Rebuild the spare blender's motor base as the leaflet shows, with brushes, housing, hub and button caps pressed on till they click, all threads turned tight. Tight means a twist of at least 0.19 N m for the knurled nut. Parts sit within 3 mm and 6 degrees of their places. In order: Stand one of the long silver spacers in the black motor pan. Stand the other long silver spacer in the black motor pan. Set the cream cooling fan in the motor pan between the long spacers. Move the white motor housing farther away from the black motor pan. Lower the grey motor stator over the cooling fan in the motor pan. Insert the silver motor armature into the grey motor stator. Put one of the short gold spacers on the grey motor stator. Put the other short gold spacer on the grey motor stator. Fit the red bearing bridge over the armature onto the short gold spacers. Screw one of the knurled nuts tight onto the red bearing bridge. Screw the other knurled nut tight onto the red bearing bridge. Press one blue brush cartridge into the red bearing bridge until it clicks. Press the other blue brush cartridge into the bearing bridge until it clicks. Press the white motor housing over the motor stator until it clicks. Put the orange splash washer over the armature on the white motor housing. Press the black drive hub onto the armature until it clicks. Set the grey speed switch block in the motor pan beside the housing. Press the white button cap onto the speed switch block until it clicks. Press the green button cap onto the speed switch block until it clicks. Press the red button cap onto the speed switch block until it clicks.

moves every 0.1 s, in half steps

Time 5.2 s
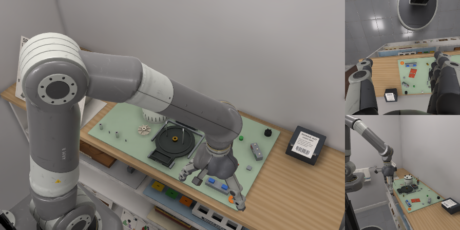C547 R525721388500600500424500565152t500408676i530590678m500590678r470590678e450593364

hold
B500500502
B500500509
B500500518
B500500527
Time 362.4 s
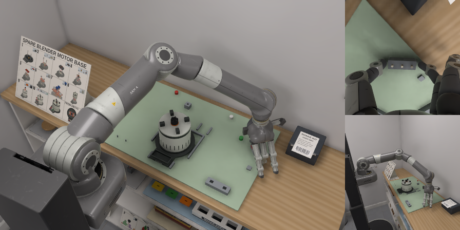C547 R580789472508600501519500402082t500446676i530619662m500551678r470624657e486675473

Rm500495500
Rt500505499m500495499
Rt500505497m500495497
Rt500505496m500495495
Rt500501500m500498500
Rt500505501i500504496m500492501r500498502
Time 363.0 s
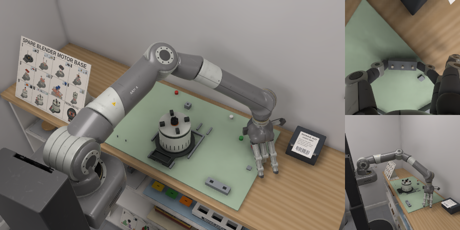C547 R580789472508600501519500402071t500452674i530619662m500546675r470624657e486675473

Rt500509501i500501500m500485500r500493506
Rt500513499i500496503m500481497r500493506
Ri500494505m500482497r500492506
Ri500492506r500492506
Ri500492505r500492506
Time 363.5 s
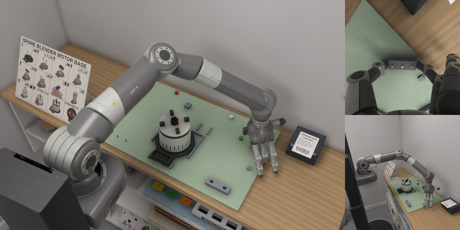C547 R580789472508600501519500402069t500453675i530613667m500544677r470615665e486675473

Ri500494504r500492505
Ri500494504r500492505
R500490500i500493504r500492505
R497476499500498500500i500495503r500492505
R487450499500492500500r500492504
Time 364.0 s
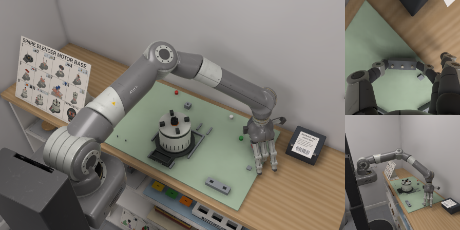C547 R580786472508600502519500402069t500453675i530603673m500544677r470603673e485673473

R469420497500486500500i500498501
R448402498500484500500e444414510
R424400496500480500500r500497501e427404510
R405408497498476501500i500498501r500497501
R395416494498476501500
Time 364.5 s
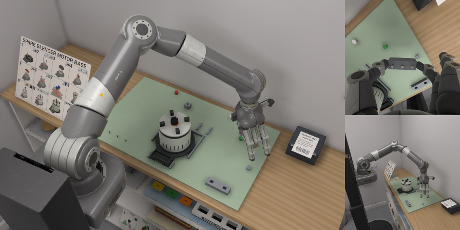C547 R564762471509599504536500407069t500453675i530600674m500544677r470595676e469649474

R387428493499476503500
R380438491499476503500
R375450491497474503500
R371460492497474503500e401428464
R369472493499474503500e401436457
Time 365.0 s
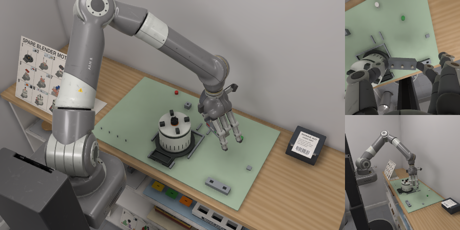C547 R531746469508599505557500418069t500453675i530599675m500544677r470594676e442624466

R368486493499472503500
R367504491499472503500
R371524492499472503500
R382550492499474503500
R398578495498476501500
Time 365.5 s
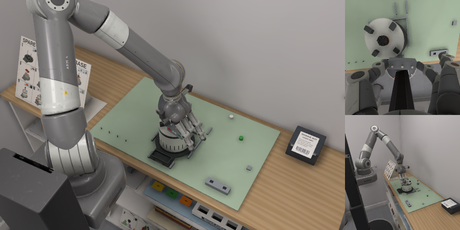C547 R496750466506600508576500435069t500453675i530599675m500544677r470594676e422612453

R424598496498478501500e511524530
R452608496499482503500e535544555
R473598497501490502500e544552561
R490578497501496502500e538550552
R497554499500498500500
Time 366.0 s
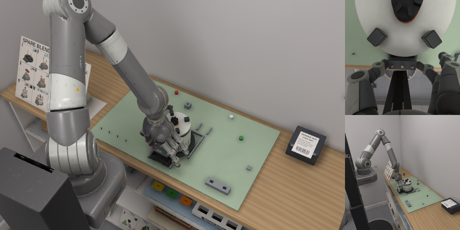C547 R483775466505600507584500446069t500453675i530599675m500544677r470594676e429623466

R500532500
R500516500
hold
hold
hold
hold
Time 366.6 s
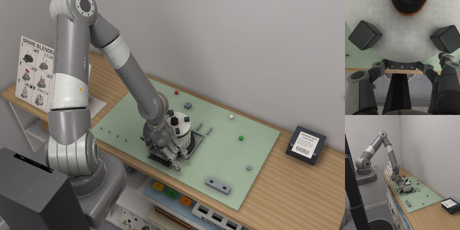C547 R483781466505600507584499446069t500453675i530599675m500544677r470594676e430627470

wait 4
R502500499
R502502499501502502500
R500504500
R500506500500500500500
R500506500
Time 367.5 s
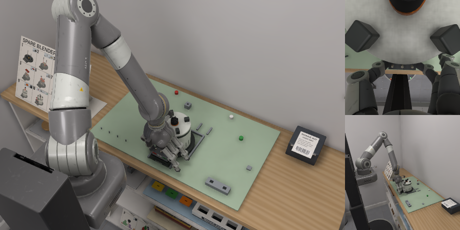C547 R483782466505600507584500446069t500453675i530599675m500544677r470594676e431628470

R500506500
R500506500
R502508499
R502510499
hold
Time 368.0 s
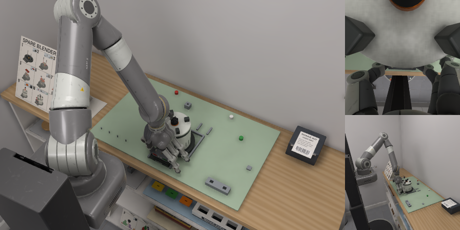C547 R483784465505600507584500446069t500453675i530599675m500544677r470594676e432630472

R500502500
hold
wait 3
Rt500506499m500491499
R500498500t500500499m500499500
Rt500498501m500501502
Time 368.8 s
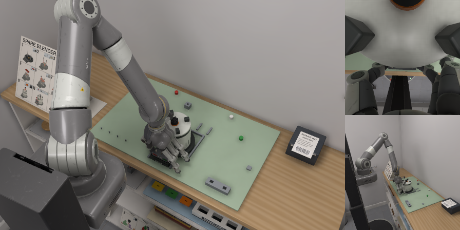C547 R483784465505600507584500446069t500452675i530599675m500545677r470594676e432630472

R500496500t500497501m500503501
R500494500t500496501m500503501
R500494500t500493500i500507496m500508500r500509496
Rt500491500i500515491m500510500r500519490
Ri500515490r500520489
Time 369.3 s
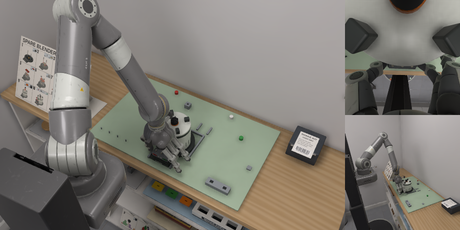C547 R483783466505600507584500446085t500445676i530606671m500553678r470603672e432629471

Ri500512491r500516489
Ri500509492r500511491
R500496500t500505500i500511491m500496500r500508493
R500482500t500512497i500508494m500488498
R500462500500496500500m500488497
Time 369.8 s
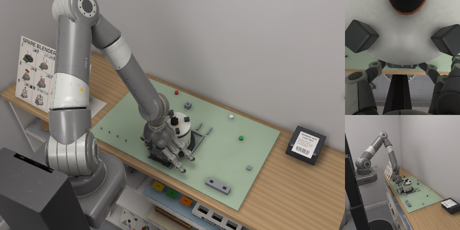C547 R483782466505600507584500446089t500443676i530622659m500555678r470618662e431627470

R505430502500478500500t500512492m500488491e481444449
R511404507498460501500t500512488m500486484e473432433
R521398511498442501500t500513485m500488486r500503497e482434428
R532406518496428501500t500510489m500489491
R543424525496424501500t500506494m500490498
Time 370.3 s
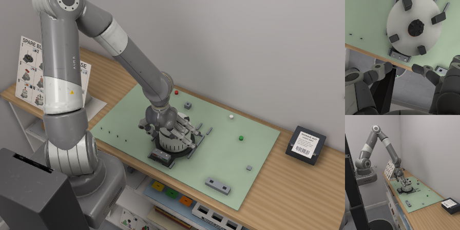C547 R488758468501600508599500486044t500465660i530624658m500532661r470622660e427610452

R550444531496424500500t500503498m500494500
R555460535496422500500t500502500m500495500
R559470538497422499500t500505502m500497500
R562482541497422499500t500504501m500500499
R566490546497422499500t500504500i500499500m500497499r500503497e551522524
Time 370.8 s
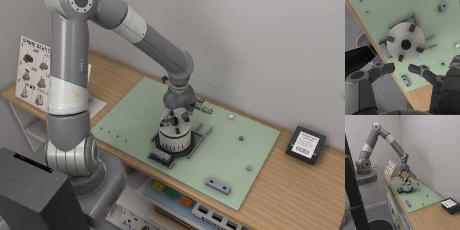C547 R503747478498600504582499557030t500471658i530624658m500524660r470621660e438609449

R570498551499424498500t500502500i500501499m500499500r500504497e553530529
R571506553499426498500t500501500i500501499m500498500
R576514555499424498500t500503499i500500499m500494498r500500499
R579520558501424497500t500501500i500503497m500499500r500501499
R582530561501424497500t500502500i500505496m500502500r500502499
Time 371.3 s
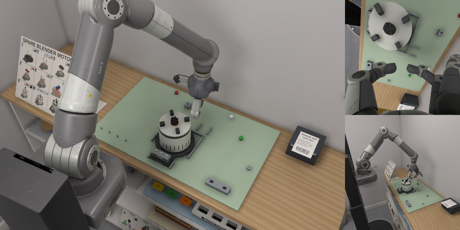C547 R523750493497600500522500597023t500474657i530619662m500520659r470622659e456619458

R584536565501424497500i500505496m500503501
R585546569503424497500i500504496m500502501e575576530
R588556570503424497500
R585568569503426497500i500502498r500501499
R582578568503428497500i500503497
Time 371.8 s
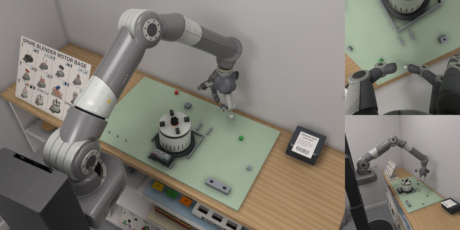C547 R546763511498600498451500587025t500475658i530621660m500523660r470624658e478642465

R570588557505436496500
R556592548505444496500i500504496
R535580532505464496500
R520566518504482499500
R508546510i500503497
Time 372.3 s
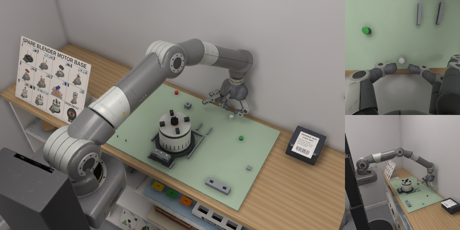C547 R560785522499600499419500559025t500475658i530621660m500523660r470623658e492671467

R501530504
R499514503501500497500
hold
R500500500i500503497
hold
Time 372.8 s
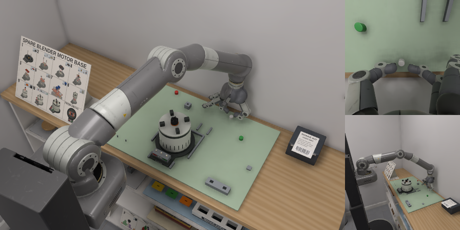C547 R560790522500600500419500558025t500475658i530620661m500523660r470623658e492674467

hold
Ri500503497
hold
Ri500503497
Ri500503497
Ri500503497
hold
R500502500
R501506497
R501508497i500506495
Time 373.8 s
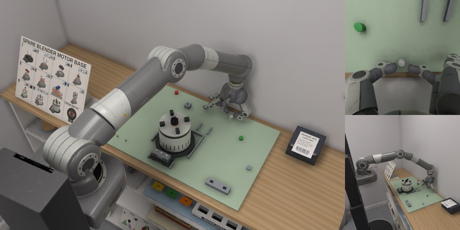C547 R560790522500600500419500558025t500475658i530616665m500523660r470623658e493674467

R500508500502500499500
R500510500
R500510500i500505496
R500510500i500505496
R500510500i500505496
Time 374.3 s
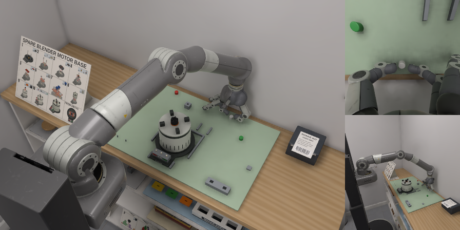C547 R560793522500600501419500558025t500475658i530621661m500523660r470623658e493675467

R499510498i500504496
R500508500
R500506500i500503497
hold
hold
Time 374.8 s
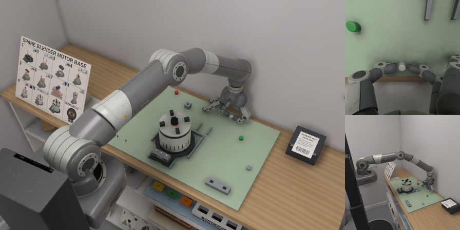C547 R560795522500600501419500558025t500475658i530622659m500523660r470623658e493677467

Ri500504496
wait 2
Rt500505500i500503497m500495500
hold
Ri500503497m500495500
Rt500503500m500495500
Rt500503500m500495500
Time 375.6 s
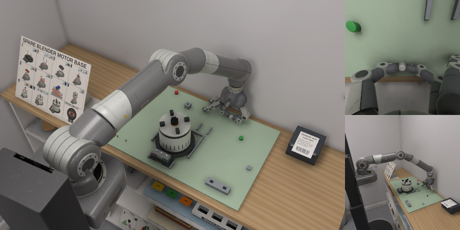C547 R560795522500600501419500558015t500479658i530621660m500517661r470623658e493677467

Rt500500499i500503497m500497498r500501499
Rt500503497i500500499m500492495r500498502
Rt500507495i500497503m500487492r500494505
Ri500494505m500487493r500491507
Rt500509496i500493505m500486493r500491507
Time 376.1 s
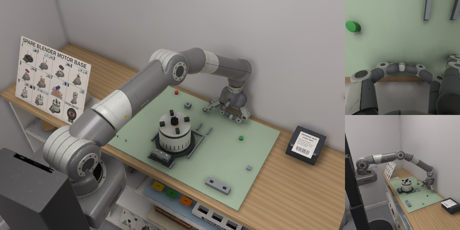C547 R560794522500600501419499558012t500480657i530617664m500515659r470616665e493677467

R500500500i500492506r500493505
Ri500493505r500494504
Ri500493505
R503500497
R503494497
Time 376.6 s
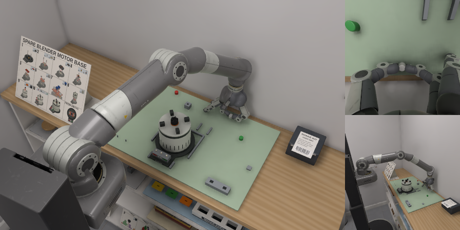C547 R560793523499600502419498558012t500480657i530611668m500515659r470609670e494676467

R502478495
R499450496497498499500
R492420495497496499500e477434502
R480394486497492499500e470404494
R465384475500488500500e462382484
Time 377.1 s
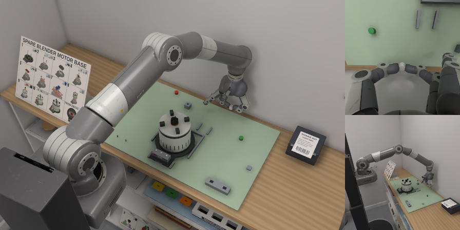C547 R557774520501600501416500554012t500480657i530608670m500515659r470604673e489661466

R449386461500486500500
R439394450498486501500
R426404444496484501500
R420416438497482503500
R411428433499480503500
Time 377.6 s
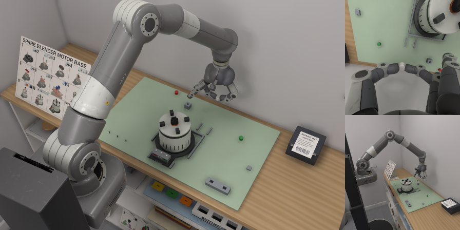C547 R538748505501600502409500541012t500480657i530608670m500515659r470604673e475627455

R406438430498480501500
R401448428496480501500e430420438
R398460427497478503500e433430435
R395474423497478503500
R394492422496476501500
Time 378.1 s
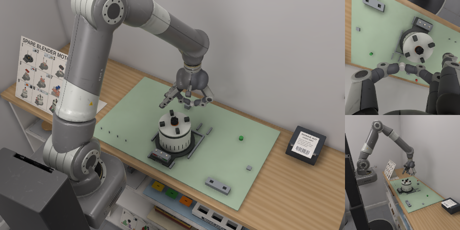C547 R511737485501600501402501522012t500480657i530608670m500515659r470604673e457605436

R393512424498474501500
R398536431499476503500
R409562438497476503500
R426588450496478501500
R446608464498482501500
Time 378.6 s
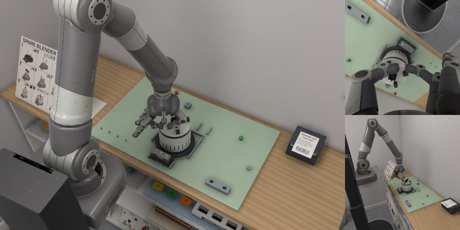C547 R488750469501600500400501501012t500480657i530608670m500515659r470604673e450600428

R464612477501486502500
R483604487501490502500
R493588494500494500500
R497570499
R500552500
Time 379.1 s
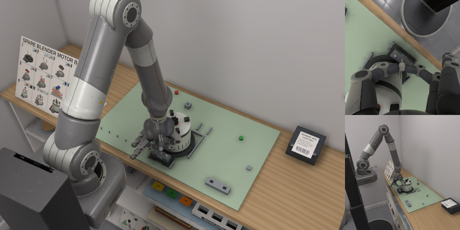C547 R483778466500600499400500493012t500480657i530608670m500515659r470604673e464613445

R500532500
R500516500
R500506500
hold
hold
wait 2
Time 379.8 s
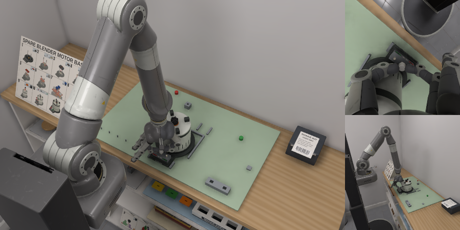C547 R483781466500600500400500493012t500480657i530608670m500515659r470604673e467616448

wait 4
R499502498
R499504498
R500506500
R500506500
R500508500
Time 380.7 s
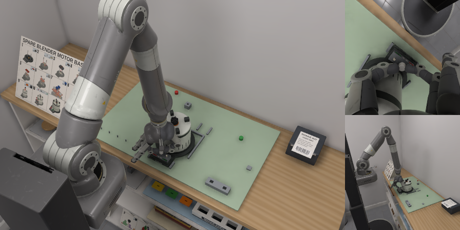C547 R483782466500600500400500493012t500480657i530608670m500515659r470604673e468617448

R500510500
R500510500
R500510500
R500510500
R500512500
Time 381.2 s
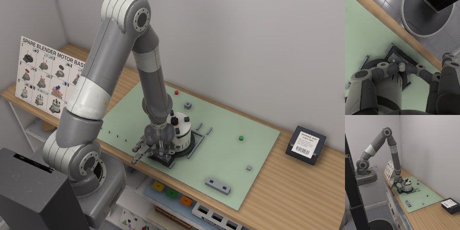C547 R483785466500600500400500493012t500480656i530608670m500515659r470604673e469619450

R500512500
hold
Rm500487495r500504497
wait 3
Rt500504499m500492498r500504498
R499506498t500501500m500499500r500501499
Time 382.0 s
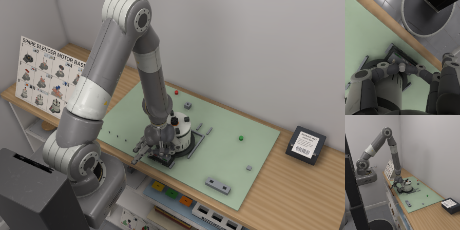C547 R483785466500600500400500493012t500481656i530608670m500516658r470602674e470619450

R499504498t500499500m500501500
R500500500t500497500m500502500r500499500
R499484498t500496500m500503500
R499464498r500501500
R500438500i500505497m500504500r500507496e457454465
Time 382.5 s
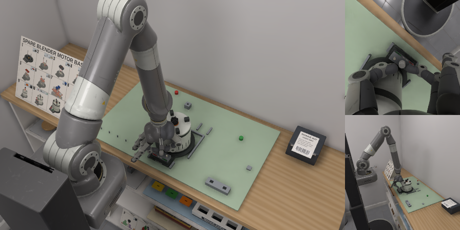C547 R483779465500600500400500493020t500476656i530608670m500519658r470604673e467616447

R503418501t500499501i500509493m500503501r500513491e443442450
R512398504m500503501r500513490e439436433
R529388509501498502500t500499501m500502501r500510493e444442423
R557396517503498501500t500499501i500513489r500508494e468460435
R586414526503498501500r500513489
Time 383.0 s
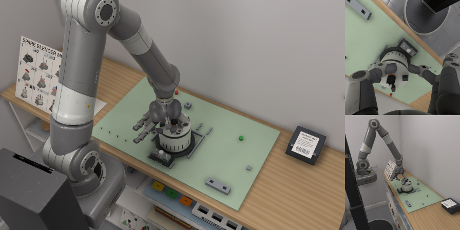C547 R492752468500600502400500491024t500475657i530616665m500523659r470615665e453601430

R611440534503496501500r500510492
R623466538i500507494r500509492
R629490538502498499500i500503497r500505496
R630506540502496499500i500505496
R627524538504496499500e586556530
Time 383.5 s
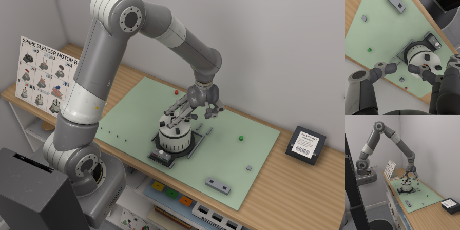C547 R526747479499600504401499488025t500475658i530621660m500523659r470624658e467607433

R624538535504498499500e602564511
R617554534504498499500r500502498e615574494
R614566533506498498500e618586484
R603580532506498498500e612598480
R592590530506498498500e593606493
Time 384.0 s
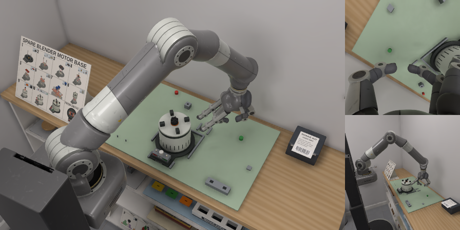C547 R556764488498600506401499486025t500475658i530623658m500523659r470623659e497630433

R573598524506498498500e569602509
R553600517e556596503
R531586510503498497500e544578497
R517566505e525554499
R506544504e510530505
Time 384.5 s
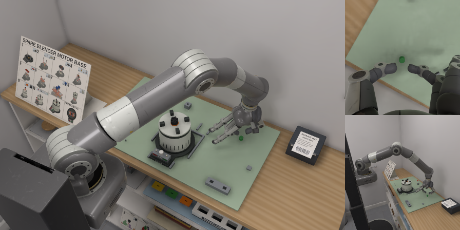C547 R567787491498600508401499484025t500475658i530623658m500523659r470623659e512654434

R499530503e506518504
R501514502e501506502
R500504500502500499500
hold
hold
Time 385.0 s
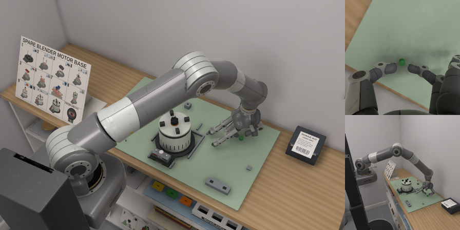C547 R567790491498600509401500484025t500475658i530623658m500523659r470623659e512657434

hold
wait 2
R500502500
R500504500
R502506499
R500508500
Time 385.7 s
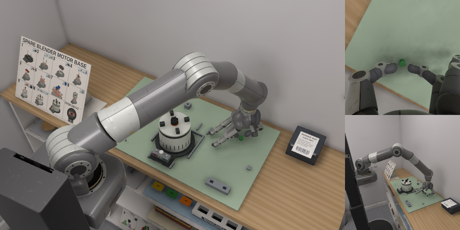C547 R567790491498600509401500484025t500475658i530623658m500523659r470623659e513657435

R500510500
R500510500
R500508500
R500508500
R500508500
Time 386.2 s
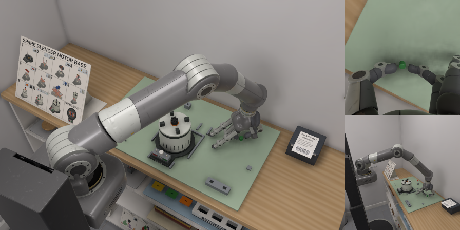C547 R567793491498600509401500484025t500475658i530623658m500523659r470623659e513659435

R498510501
hold
R500502500
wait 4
Rt500505500m500496500r500502498
hold
